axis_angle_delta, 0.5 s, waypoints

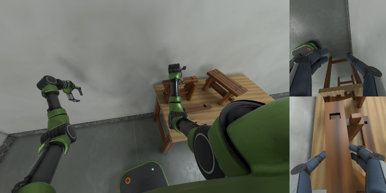R 636 -557 964, -10 -56 -82, -99 15 1, 53, tips 0 -34 145, 12 35 146, -12 35 146. L 766 289 939, -4 -15 -99, 88 -47 4, 44, tips 0 31 146, 12 -29 147, -12 -31 147. Base. Camera 108 -27 1577, 59 -22 -78, -35 -94 0

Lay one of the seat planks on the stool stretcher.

right position: 0.0 0.1 -0.6; gripper: 3.9; thumb: 0.0 0.3 0.0; index: 0.0 -0.2 0.0; middle: 0.0 -0.2 -0.1
left position: 0.0 0.0 0.0; gripper: 4.4; thumb: 0.0 0.0 0.0; index: 0.0 0.0 0.0; middle: 0.0 0.0 0.0
base: 0.0 0.0 0.0
